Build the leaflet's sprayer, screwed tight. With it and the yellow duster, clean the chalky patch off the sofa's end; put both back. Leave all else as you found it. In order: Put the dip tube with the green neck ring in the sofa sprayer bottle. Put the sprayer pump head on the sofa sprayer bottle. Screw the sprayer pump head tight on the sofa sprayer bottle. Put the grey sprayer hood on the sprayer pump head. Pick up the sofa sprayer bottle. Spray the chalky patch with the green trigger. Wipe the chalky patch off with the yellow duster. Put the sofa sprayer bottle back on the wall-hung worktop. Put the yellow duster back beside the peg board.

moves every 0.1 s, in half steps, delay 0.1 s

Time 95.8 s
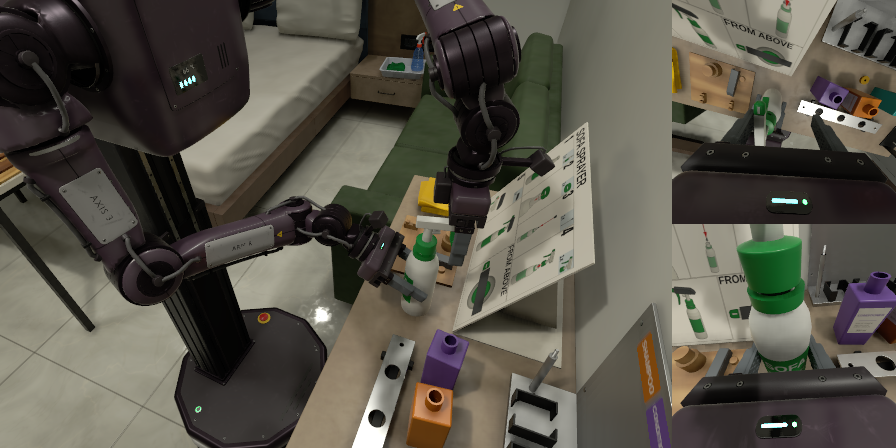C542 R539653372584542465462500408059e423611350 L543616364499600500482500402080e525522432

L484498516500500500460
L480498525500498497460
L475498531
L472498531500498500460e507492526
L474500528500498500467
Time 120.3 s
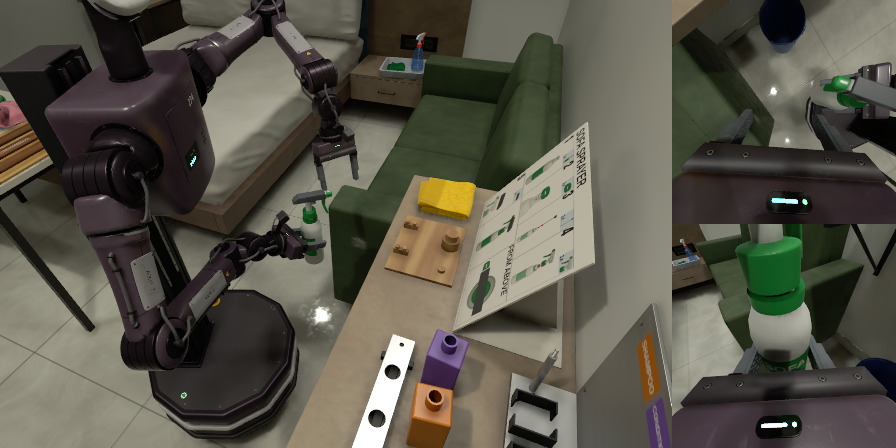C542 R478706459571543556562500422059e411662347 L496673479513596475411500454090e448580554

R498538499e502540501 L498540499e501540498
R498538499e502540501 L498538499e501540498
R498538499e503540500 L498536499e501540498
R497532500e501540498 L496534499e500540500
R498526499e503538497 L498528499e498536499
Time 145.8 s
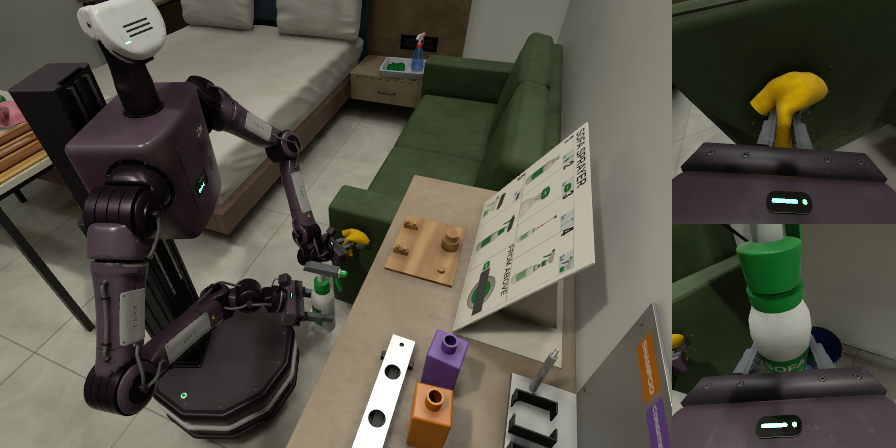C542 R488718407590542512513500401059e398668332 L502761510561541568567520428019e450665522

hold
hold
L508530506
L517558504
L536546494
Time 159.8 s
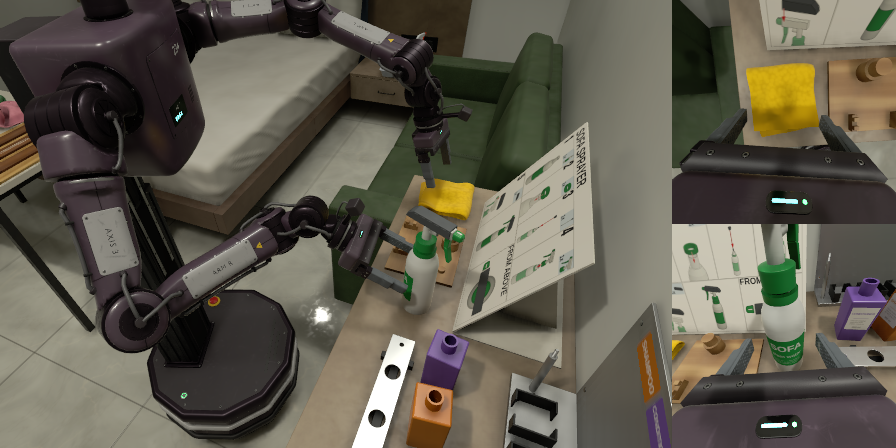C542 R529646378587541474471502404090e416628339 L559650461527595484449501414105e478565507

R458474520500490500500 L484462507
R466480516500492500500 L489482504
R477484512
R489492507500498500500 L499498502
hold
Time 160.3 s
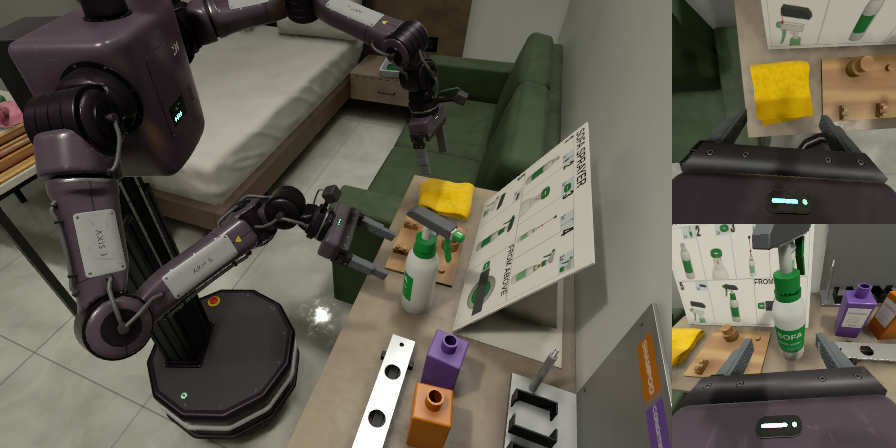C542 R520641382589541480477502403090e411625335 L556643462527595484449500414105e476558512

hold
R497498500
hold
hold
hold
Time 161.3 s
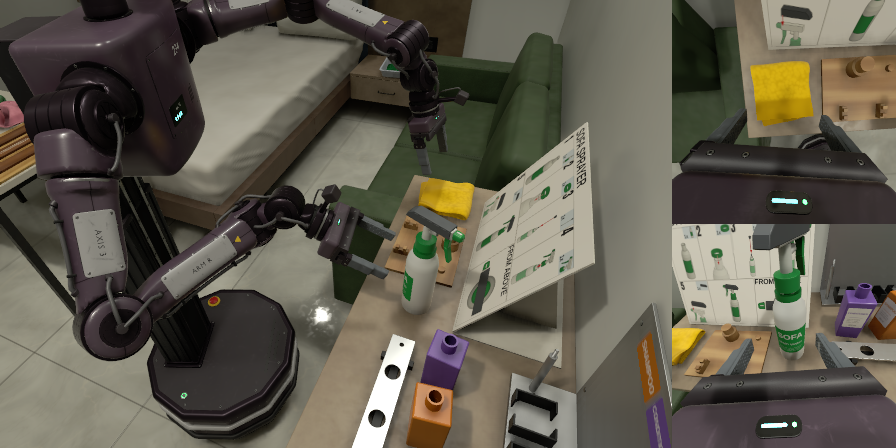C542 R521641382589541480477502403090e411625334 L557643462527595484449500414105e476558512

hold
hold
hold
hold
hold
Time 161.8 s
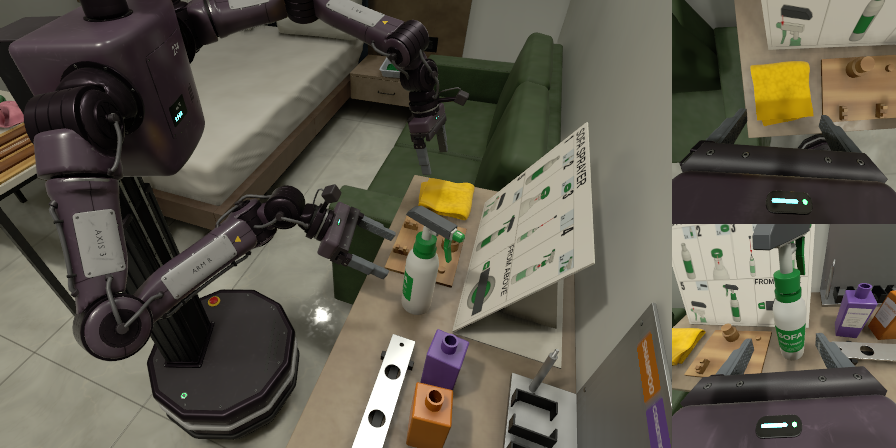C542 R521641382589541480477502403090e411625334 L557643462527595484449500414105e476558512

hold
hold
hold
hold
hold
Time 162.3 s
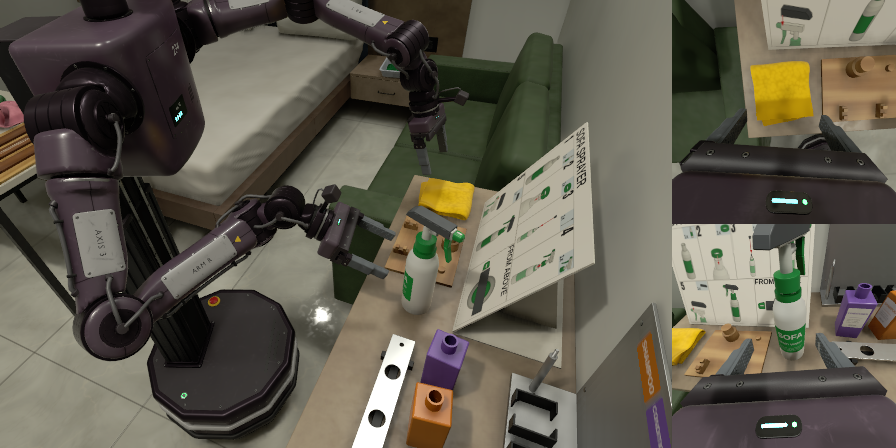C542 R521641382589541480477502403090e411625334 L557643462527595484449500414105e476558512

done
